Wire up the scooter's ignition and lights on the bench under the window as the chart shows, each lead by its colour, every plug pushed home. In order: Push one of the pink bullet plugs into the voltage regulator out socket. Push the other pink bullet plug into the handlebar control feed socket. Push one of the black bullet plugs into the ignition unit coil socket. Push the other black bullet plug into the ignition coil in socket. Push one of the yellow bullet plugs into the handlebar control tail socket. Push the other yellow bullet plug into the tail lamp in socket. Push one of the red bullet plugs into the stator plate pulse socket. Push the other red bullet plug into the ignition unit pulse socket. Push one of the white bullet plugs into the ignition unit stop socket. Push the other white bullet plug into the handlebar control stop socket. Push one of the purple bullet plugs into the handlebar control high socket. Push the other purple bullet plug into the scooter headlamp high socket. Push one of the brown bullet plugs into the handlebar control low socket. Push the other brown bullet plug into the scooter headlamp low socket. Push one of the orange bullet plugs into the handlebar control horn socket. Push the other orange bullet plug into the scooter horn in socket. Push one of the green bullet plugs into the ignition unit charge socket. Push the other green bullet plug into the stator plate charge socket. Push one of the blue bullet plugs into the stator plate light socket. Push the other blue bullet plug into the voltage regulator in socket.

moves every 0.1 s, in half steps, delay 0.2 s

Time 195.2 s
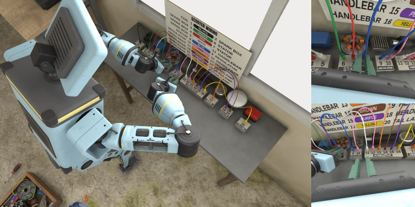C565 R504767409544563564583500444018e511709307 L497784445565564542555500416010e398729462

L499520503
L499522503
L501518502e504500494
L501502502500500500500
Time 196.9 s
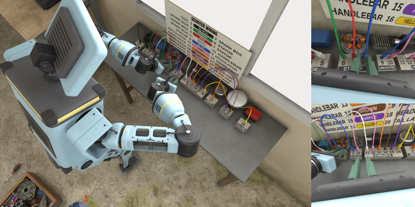C565 R504767409544563564583500444018e511709307 L497786445564564542555500416018e398729461

L463464476
L448448465
R499500498498500501540 L435440461498500501540
R497498497497500503540 L425440471495498504540
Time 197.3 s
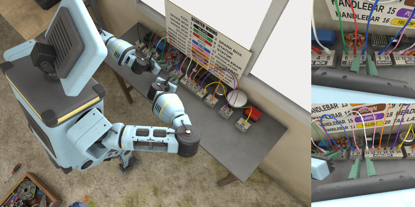C565 R504767409544563565583500444018e511709307 L489778440564564542555500416018e395726465

R493496494492500507540 L415448490493498509540e460470541
R489492489486500514529 L404464522486500514530e436468555
R486490486480500521500 L397480549480500521500e409470563
R481488484478500521500 L392488565477498524500e391472562
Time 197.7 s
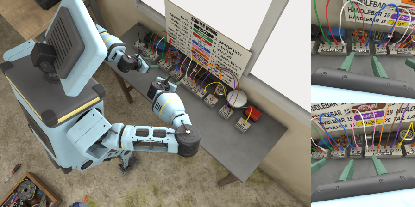C565 R502766407540569561583501444066e511707307 L471767439561570538555498416065e385721474

R480486482477500524500 L392488570475498523500e382470555
R479488480475500525500 L391490568475500523500e377472543
R482484481476500522500 L395488567475500523500e379472532
R483486485480500521500 L407488560478500521500e394474520
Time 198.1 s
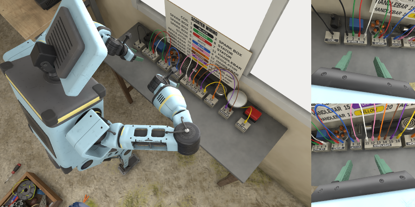C565 R498764403526584548582506444066e511700307 L448765453547584525556494417066e361715486

R486492486483500517500 L424492547483500517500
R493494492491502510500 L453494529489500511500
R496498495495502504500 L480498514
hold
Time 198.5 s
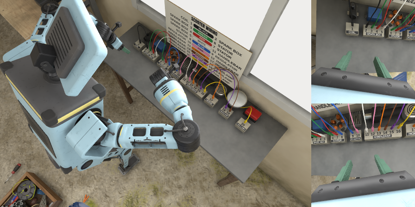C565 R495761400516591538581509443066e511696308 L432763463537592515556491418066e342711489

hold
L500500500498498501500
hold
L498500501500500500500
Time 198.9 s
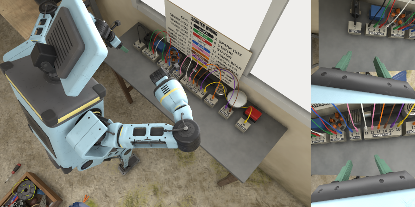C565 R495761400516592537581509442066e511696308 L432763464536592514556491418066e342711489

hold
hold
hold
hold
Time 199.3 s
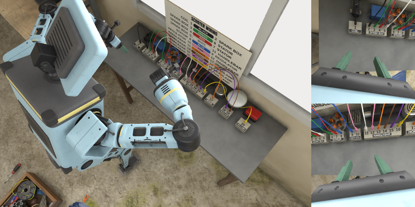C565 R495761400516592537581509442066e511696309 L431763464536592514557490418066e341711489

hold
hold
hold
hold
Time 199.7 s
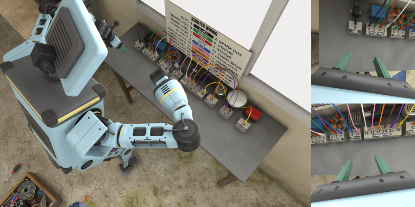C565 R495761400516592537581509442066e511696309 L431763464536592514557490418066e341711489

done
